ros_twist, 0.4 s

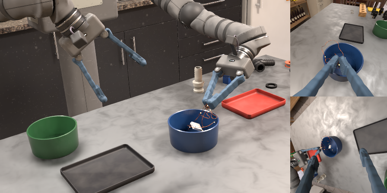R 699 -188 1040, 22 51 -83, -16 -82 -54, 110. L 728 63 907, 16 -85 -50, -99 -14 -8, 0. Camera 1473 -610 1380, -78 48 -41, 56 83 -7

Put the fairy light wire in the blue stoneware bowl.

right_twist: {linear: {x: 0.000, y: 0.000, z: 0.000}, angular: {x: 0.00, y: 0.00, z: 0.00}}
right_gripper: {position: 0.110}
left_twist: {linear: {x: -0.029, y: -0.019, z: 0.014}, angular: {x: 0.64, y: 0.23, z: 0.03}}
left_gripper: {position: 0.000}
